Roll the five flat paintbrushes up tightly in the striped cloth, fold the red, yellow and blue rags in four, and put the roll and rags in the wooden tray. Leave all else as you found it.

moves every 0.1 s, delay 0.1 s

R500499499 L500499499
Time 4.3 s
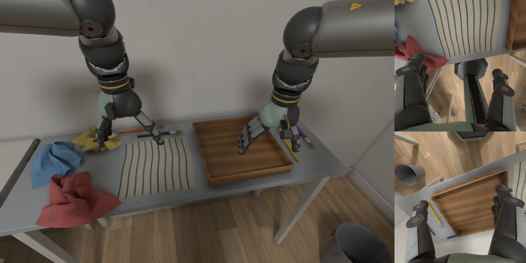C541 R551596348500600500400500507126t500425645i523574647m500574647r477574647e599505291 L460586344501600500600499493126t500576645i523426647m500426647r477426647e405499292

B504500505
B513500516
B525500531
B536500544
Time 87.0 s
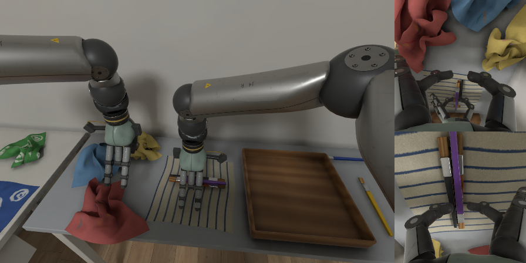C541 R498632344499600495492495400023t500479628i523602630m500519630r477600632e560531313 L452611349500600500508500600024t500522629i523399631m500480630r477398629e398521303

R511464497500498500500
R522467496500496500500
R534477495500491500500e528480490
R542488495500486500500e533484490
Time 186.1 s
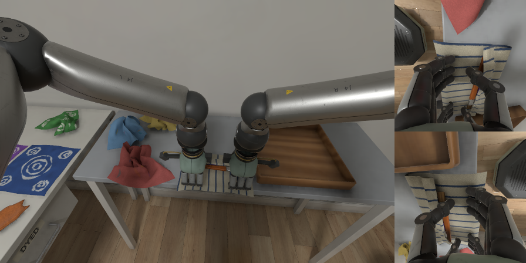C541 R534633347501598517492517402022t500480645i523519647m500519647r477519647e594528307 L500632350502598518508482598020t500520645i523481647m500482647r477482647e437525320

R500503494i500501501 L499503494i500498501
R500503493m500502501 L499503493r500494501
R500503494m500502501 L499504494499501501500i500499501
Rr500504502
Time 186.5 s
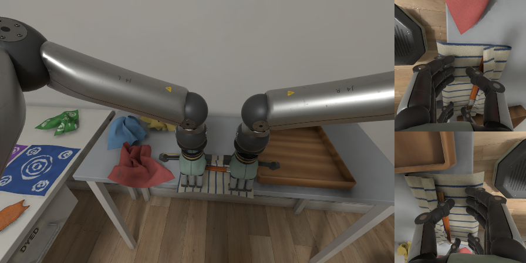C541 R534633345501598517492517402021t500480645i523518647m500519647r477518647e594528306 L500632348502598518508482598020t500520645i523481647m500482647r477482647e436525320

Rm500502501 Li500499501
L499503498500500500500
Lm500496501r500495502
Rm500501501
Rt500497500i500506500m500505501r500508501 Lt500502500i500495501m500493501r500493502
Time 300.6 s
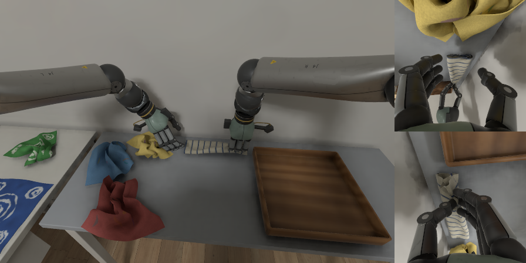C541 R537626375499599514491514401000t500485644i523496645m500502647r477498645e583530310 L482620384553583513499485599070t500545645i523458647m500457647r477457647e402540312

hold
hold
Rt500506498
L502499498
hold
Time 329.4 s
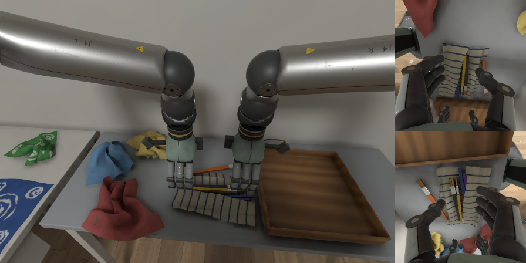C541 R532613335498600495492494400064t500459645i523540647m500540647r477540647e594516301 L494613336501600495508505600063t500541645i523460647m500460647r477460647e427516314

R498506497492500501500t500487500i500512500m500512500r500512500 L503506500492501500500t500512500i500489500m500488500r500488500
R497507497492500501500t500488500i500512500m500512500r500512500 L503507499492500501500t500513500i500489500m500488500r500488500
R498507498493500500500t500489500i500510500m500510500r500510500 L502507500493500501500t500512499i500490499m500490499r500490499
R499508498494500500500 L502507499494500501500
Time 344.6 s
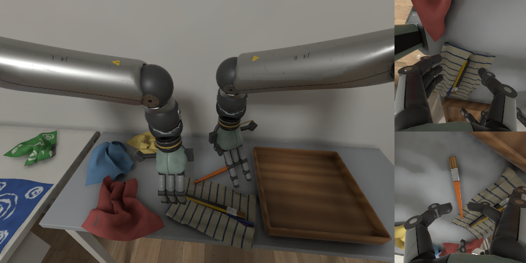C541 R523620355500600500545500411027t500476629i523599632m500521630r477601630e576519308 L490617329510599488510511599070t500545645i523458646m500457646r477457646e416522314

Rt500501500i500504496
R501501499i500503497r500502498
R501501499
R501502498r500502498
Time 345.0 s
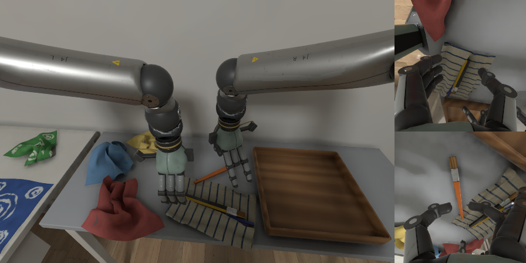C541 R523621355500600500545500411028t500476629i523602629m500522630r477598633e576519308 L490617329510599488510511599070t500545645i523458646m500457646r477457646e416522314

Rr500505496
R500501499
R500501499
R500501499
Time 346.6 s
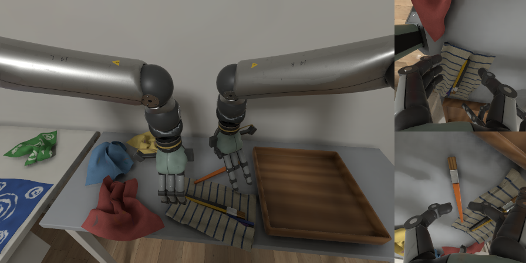C541 R523624355500600500545500411028t500476629i523603629m500522630r477601631e576521309 L490617329510599488510511599070t500545645i523458646m500457646r477457646e416522314

R500501498
R501501499
R501501499500501500500
R500501499
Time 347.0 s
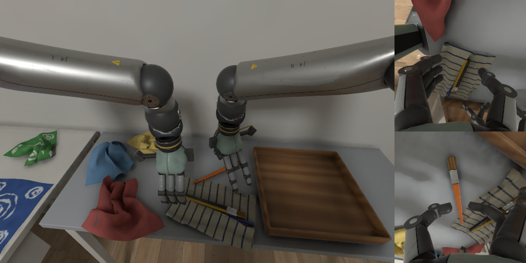C541 R523625355500600500545500411028t500476629i523603629m500522630r477601631e576522309 L490617329510599488510511599070t500545645i523458646m500457646r477457646e416522314

R500501499
hold
hold
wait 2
R500502499500499500500
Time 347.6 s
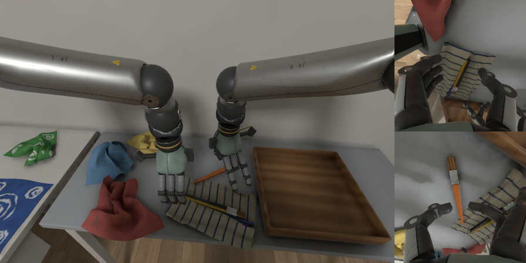C541 R523626355500600500544500410028t500476629i523603629m500522630r477601631e576522309 L490617329510599488510511599070t500545645i523458646m500457646r477457646e416522314

R500506500
R499511502500498500500
R499515503500497500500
R498518503500497500500
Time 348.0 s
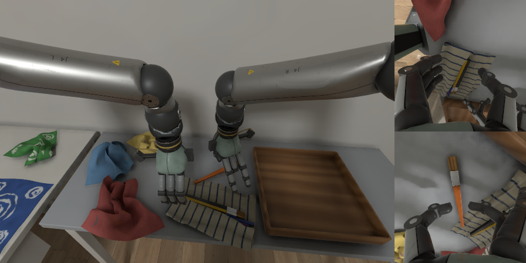C541 R523629356500600500547500411028t500476629i523603629m500522630r477601631e575524310 L490617329509599488510511599070t500545645i523458646m500457646r477457646e416522314

R499517502501497500500
R500512500
R500507499
R500503499500500500500
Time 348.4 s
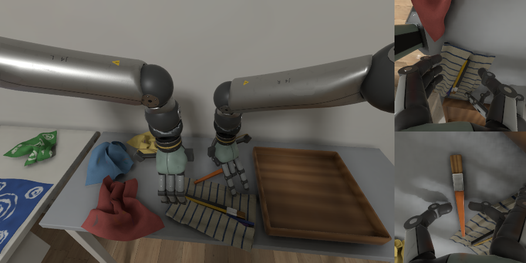C541 R522636357500600500549500413028t500476629i523603629m500522630r477601631e573528312 L490617329510599488510511599070t500545645i523458646m500457646r477457646e416522314

hold
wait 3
R501500499
hold
R500501499
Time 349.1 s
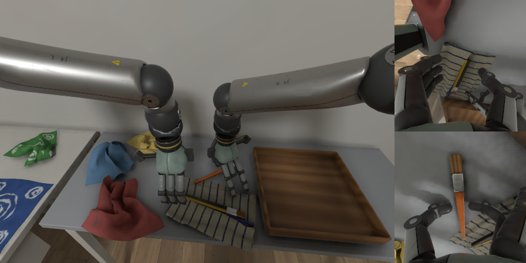C541 R522637357500600500549500413028t500476629i523603629m500522630r477601631e573529312 L490617329510599488510511599070t500545645i523458646m500457646r477457646e416522314

hold
R500501499
hold
R501501499
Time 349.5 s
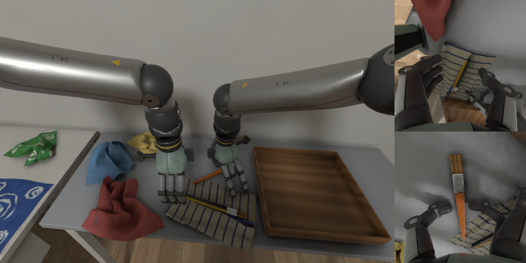C541 R522637357500600500549500413028t500476629i523603629m500522630r477601631e573529312 L490617329510599488510511599070t500545645i523458646m500457646r477457646e416522314

hold
hold
R500499499
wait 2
Rt500503500m500497500r500502498
Rt500505500m500495500
hold
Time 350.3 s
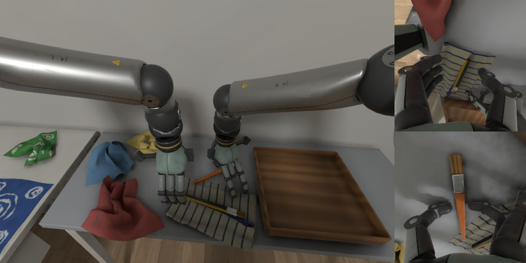C541 R522638357500600500549500413027t500477629i523603629m500522630r477600631e573530312 L490617329510599488510511599070t500545645i523458646m500457646r477457646e416522314

Rt500504500m500495500
Rt500503500m500495500
Rt500503500m500495500
Rt500503500m500495500
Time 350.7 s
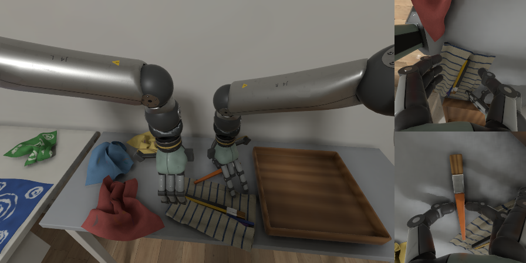C541 R522638357500600500549500413017t500481629i523603629m500515630r477600632e573530312 L490617329510599488510511599070t500545645i523458646m500457646r477457646e416522314

Rt500504500m500495500
Rt500501499i500499501m500498499
R500500499t500503498i500495504m500494497r500499500
R500501499t500504497i500494505r500496503
Ri500494505m500494497r500495504
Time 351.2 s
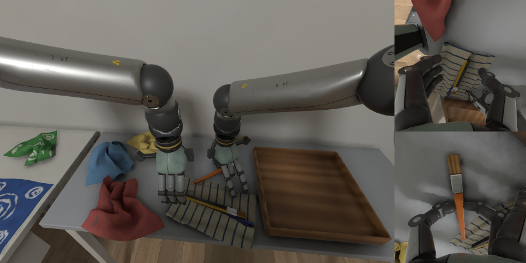C541 R522638357500600500549500413012t500483629i523601630m500512631r477599632e573530312 L490617329510599488510511599070t500545645i523458646m500457646r477457646e416522314

Ri500494505r500494504
Ri500494505r500494504
Ri500493505
hold
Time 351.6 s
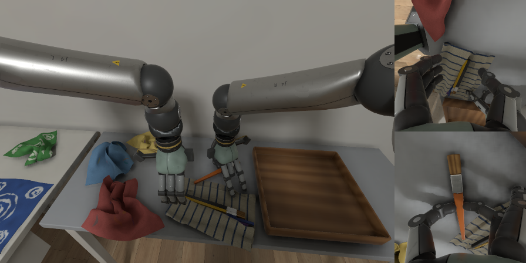C541 R522638357501600499549499413011t500484629i523596635m500512631r477596635e572530313 L490617329510599488510511599070t500545645i523458646m500457646r477457646e416522314

R500501500
Ri500494504r500496503
R500501500i500493504
R500500500
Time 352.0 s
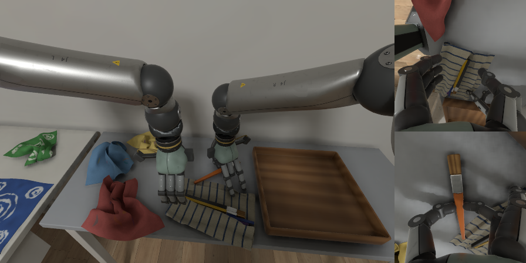C541 R522638357501600498549498413011t500484629i523593637m500512631r477594636e572530313 L490617329510599488510511599070t500545645i523458646m500457646r477457646e416522314

hold
Ri500493504
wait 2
R500500500
R500499500
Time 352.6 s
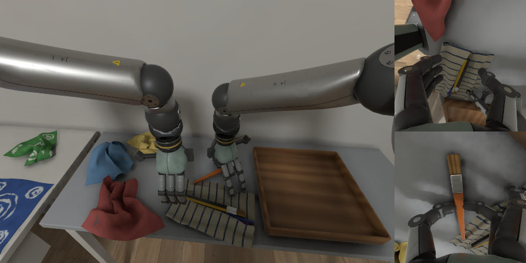C541 R522637357501600499549498413011t500484629i523590639m500512631r477593637e572529312 L490617329510599488510511599070t500545645i523458646m500457646r477457646e416522314

R500498500
R500496500502500501500i500494504
R500494499
R501492499502500501500
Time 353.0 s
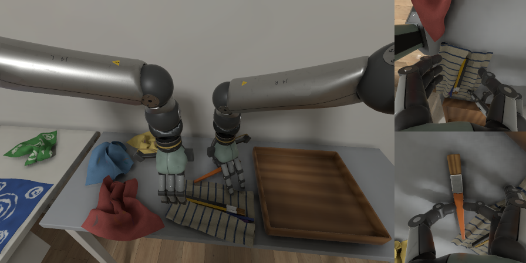C541 R522636357501600500549499413011t500484629i523586641m500512631r477589640e573529312 L490617329510599488510511599070t500545645i523458646m500457646r477457646e416522314

R501491499
R500491498
R500493498501500501500
R501494499
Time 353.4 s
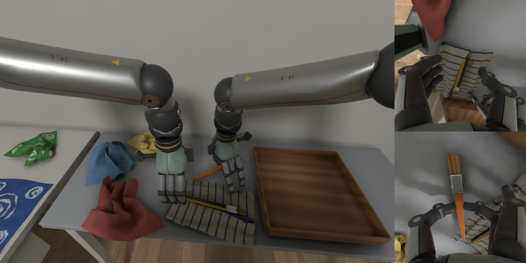C541 R522633357500600501549501413011t500484629i523583643m500512631r477588641e574527311 L490617329510599488510511599070t500545645i523458646m500457646r477457646e416522314

R501495499
R500496499
hold
hold
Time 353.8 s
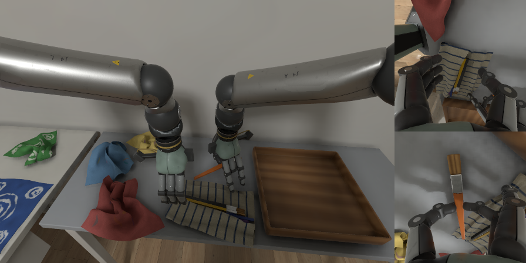C541 R522631357499600502549502413011t500484629i523583643m500512631r477588641e575526311 L490617329510599488510511599070t500545645i523458646m500457646r477457646e416522314

hold
R500497498500501500500
R500494496499503500500 L499499499
R499490493497506499500 L498499500
R498488490496509499500 L496499501
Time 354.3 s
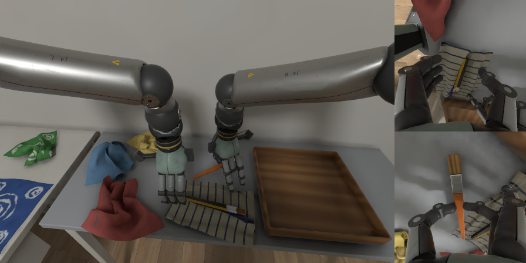C541 R522630356499600501548501412011t500484629i523583643m500512631r477588641e575525310 L490617329510599488510511599070t500545645i523458646m500457646r477457646e416522314

R497490487496511499500 L496499501
R497494483497513499500 L496498500
R498498482498514499500 L495498500
R497500481498515499500 L495498501
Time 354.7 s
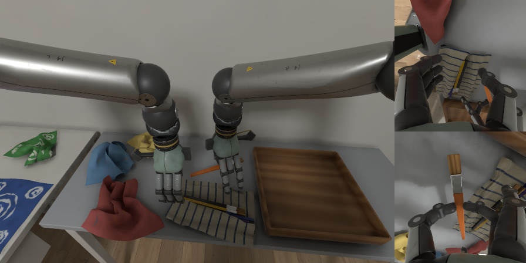C541 R521626351500600496533496406011t500484629i523583643m500512631r477588641e576524310 L488617329510599488510511599070t500545645i523458646m500457646r477457646e415522313

R497500481497515499500 L495499501
R497500482497514500500 L495499501
R498500481498515499500 L495499501
R498501481498515499500 L496498501
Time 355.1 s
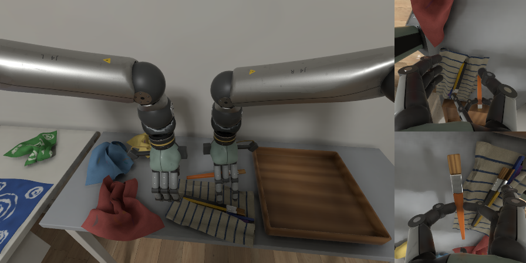C541 R520626343500600492511492401011t500484629i523583643m500512631r477588641e578526310 L486617330510599488510511599070t500545645i523458646m500457646r477457646e413522312

R498501481498514499500 L495498500
R497502481498514499500 L495498501500499500500e498497498
R497505483498512499500 L495499501
R498509484498510500500 L496498501
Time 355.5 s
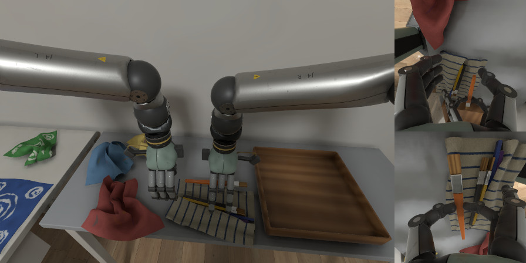C541 R519627335500599489489489401011t500484629i523583643m500512631r477588641e581528310 L483616331510599488509511599070t500545645i523458646m500457646r477457646e411521311

R499513486498507500500 L496498501501500500500
R499514490498504500500 L497498501
R499511493499502500500 L498499500
R499506496500501500500 L498500499
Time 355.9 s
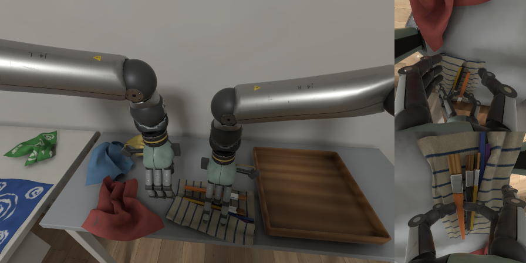C541 R518633330499599486478486403011t500484629i523583643m500512631r477588641e582532311 L481616332510599489509510599070t500545645i523458646m500457646r477457646e410521310

R500502497
hold
L501499499
hold
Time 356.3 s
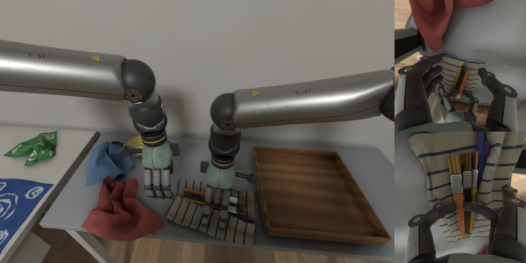C541 R517634329499599486477486404011t500484629i523583643m500512631r477588641e582534312 L481616332510599489509510599070t500545645i523458646m500457646r477457646e409521310

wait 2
Rt500502499m500497498r500502499
Rt500501500m500499500r500501500
Rt500499500m500501500
hold
Rt500498500m500501500
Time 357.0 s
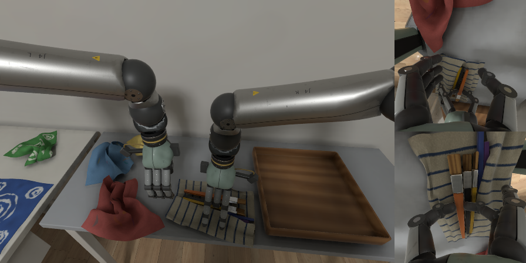C541 R518634329499599486477486404013t500483629i523583643m500514631r477588641e582534312 L481616332510599489509510599070t500545645i523458646m500457646r477457646e410521310

hold
Rt500494500i500501499m500505499
Rt500495500i500510494m500506500r500507495
Rt500497500i500513491m500505500r500509493
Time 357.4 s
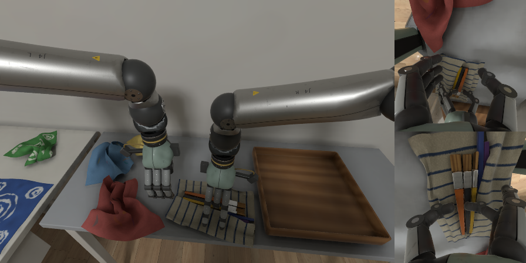C541 R518634329499599486477486404019t500480629i523583643m500516631r477588641e582534312 L481616332510599489509510599070t500545645i523458646m500457646r477457646e410521310

Ri500513491r500507495
Ri500511492r500511492
Ri500508494
hold
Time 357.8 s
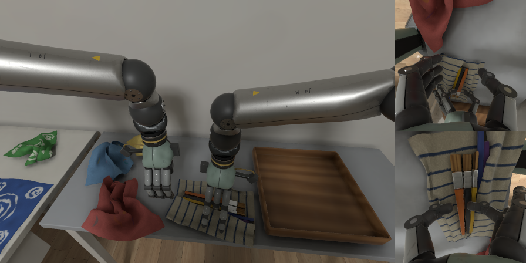C541 R518634329499599486477486404024t500478629i523600632m500520631r477596635e582534312 L481616332510599489509510599070t500545645i523458646m500457646r477457646e410521310

hold
Rr500504497
hold
hold
hold
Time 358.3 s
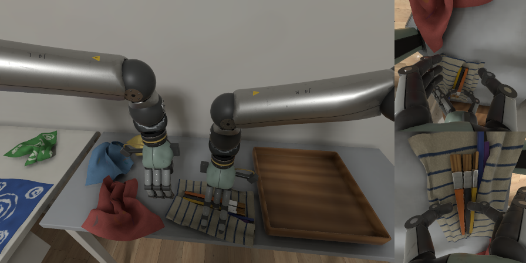C541 R518634329499599486477486404025t500478629i523602630m500520631r477601630e582534312 L481616332510599489509510599070t500545645i523458646m500457646r477457646e410521310

R501497499i500500499
R501494499
R500489499i500501499e498491498
R501485499
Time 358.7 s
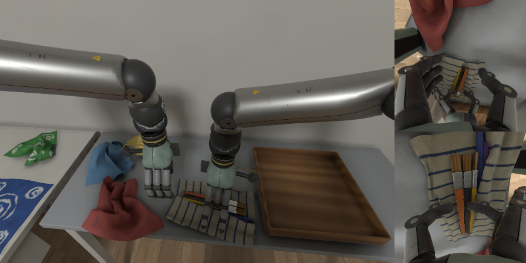C541 R518633329499599486477486404025t500478629i523600631m500520631r477603629e583533311 L481616332510599489509510599070t500545645i523458646m500457646r477457646e410521310

R505482499i500503498
R510481498501499500500i500503497
R514483499502498501500i500502498
R517486499501497502500
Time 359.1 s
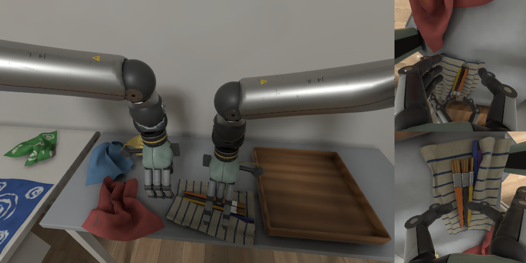C541 R520626329499599487477487403025t500478629i523601630m500520631r477603629e585528309 L481616332510599489509510599070t500545645i523458646m500457646r477457646e410521310

R519486499501497502500
R519487499501497501500
R517488499501497501500
R514490499501497501500
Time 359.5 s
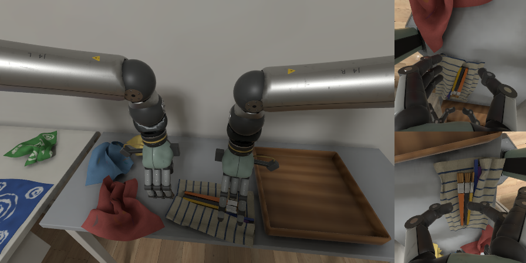C541 R527620329497599489482488402025t500478629i523603629m500520631r477603629e593525305 L481616332510599489509510599070t500545645i523458646m500457646r477457646e409521310

R510493499
R506496499501499500500
R503498499
hold
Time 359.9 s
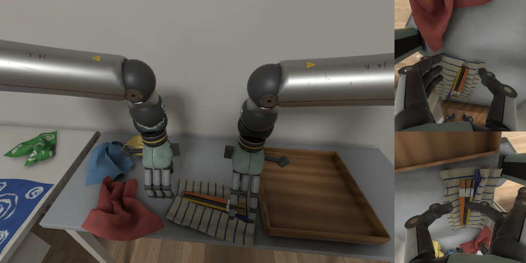C541 R532618329496599490485490402025t500478629i523603629m500520631r477603629e598523303 L481616332510599489509510599070t500545645i523458646m500457646r477457646e409521310

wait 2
Rt500494506i500496503m500506505r500496503
Rt500480515i500487510m500523515r500487510
R500499499t500460517i500478514m500542516r500478514
Rt500458511i500477514m500545509r500477514
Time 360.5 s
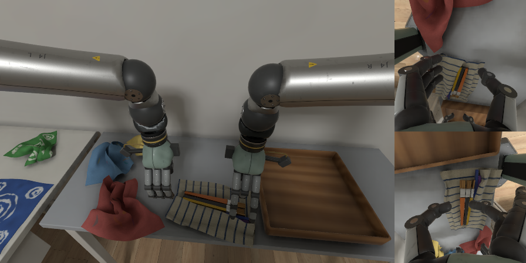C541 R532617329496599490485490402039t500472636i523598633m500528638r477598633e598523302 L481616332510599489509510599070t500545645i523458646m500457646r477457646e410521310

Rt500469503i500483509r500483509
Rt500480498i500491504m500515498r500491504
hold
hold
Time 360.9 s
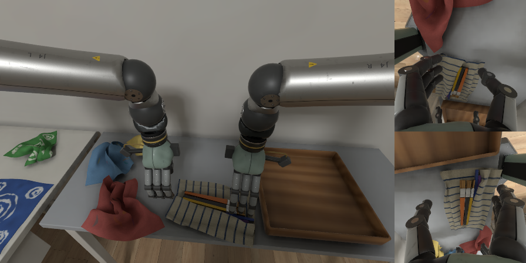C541 R532617329496599490485490402125t500430647i523575646m500572647r477575646e598523302 L481616332510599489509510599070t500545645i523458646m500457646r477457646e410521310

R500500498t500500499i500498500m500499500r500498500 L501500499t500498500i500502500m500502500r500502500
R500500497t500505499i500495500m500495500r500495500 L502500498500501501500i500501500m500501500r500501500
R500501496500501500500t500508500i500492500m500492500r500492500 L504501498501502501500t500494500i500503500m500503500r500503500
R500502495501501500500t500510500i500490500m500490500r500490500 L507502498501502501500t500500499i500501500m500501500r500501500
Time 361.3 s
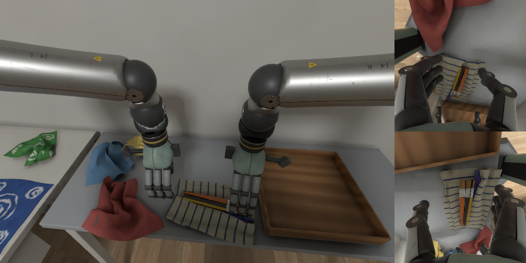C541 R532618329496599490485490402126t500427645i523571647m500571647r477571647e598523302 L481616332509599489509511599068t500544645i523458646m500458646r477458646e410521311

R499504493501501500500t500510500i500490500m500490500r500490500 L508503497501502501500t500497500i500502500m500503500r500502500
R499504492501502499500t500508499i500490499m500490499r500490499 L509504496502502502500t500501500i500499500m500500501r500500501
R500504492502502499500t500506499i500490499m500490499r500490499 L509504496502503502500m500499500r500499500
R500504492502502499500t500506500i500489500m500490500r500489500 L509504497502503501500i500499500m500499500r500499500
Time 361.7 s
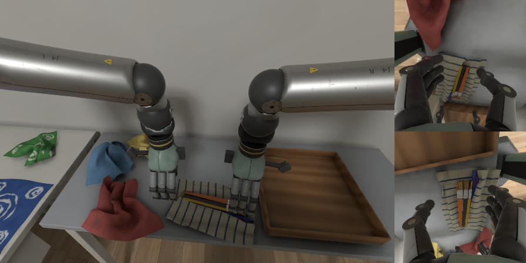C541 R532619326497600491483491402102t500439646i523558647m500558647r477558647e599524302 L485618331507599490512509599064t500542645i523460646m500460647r477460647e414521313

R500504492t500506500i500489500m500490500r500489500 L510504497502503501500
R499504492501501499500t500508500i500494500m500495500r500494500 L509504496501503502500
R499505493501502499500t500509500i500495500m500495500r500495500 L509503497501503502500
R499505493501502499500t500509499 L509503497502503502500
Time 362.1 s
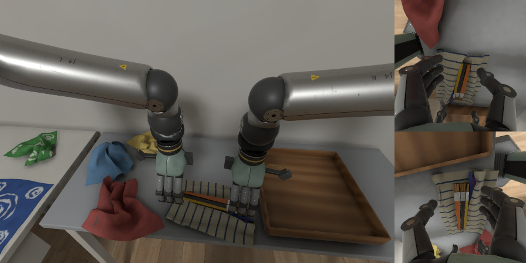C541 R532621323498600494480493402085t500445645i523546646m500547647r477546646e599525303 L489620330504600492517507598066t500542645i523459646m500459647r477459647e420521315

R500505493501502499500t500499500i500497500r500497500 L509504497502503501500
R500506494502501499500t500498500i500499500r500499500e498500501 L508505497502503501500
R499507495t500501500m500499500 L507505497502503502500
R499507496t500502500m500500499 L505506498502502502500
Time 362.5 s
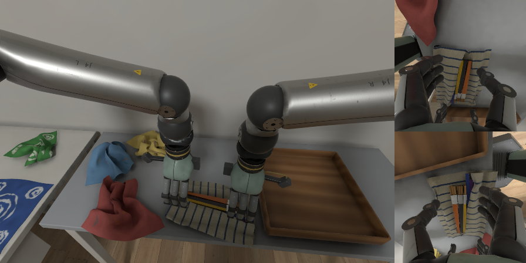C541 R532624321499600496478496403078t500449645i523544646m500545647r477544646e599525303 L492622329501600495521505598066t500542645i523459646m500459647r477459647e425521316

R500507497t500505500i500498500m500498500r500498500 L505507498
R500507498t500502500i500500501m500499500r500501500 L504508498500501500500
R499507499i500500501r500500501 L502509498
R499507499t500502500i500501500r500501500 L501509499
